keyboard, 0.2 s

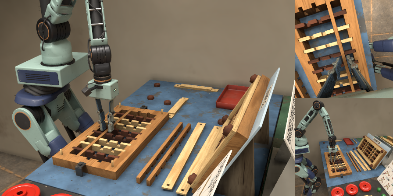R -175 605 1195, 0 100 0, -91 0 41, 22. Base. Camera 658, -1 38 92, 100 3 0

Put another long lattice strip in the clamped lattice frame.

> d21 r28 s7
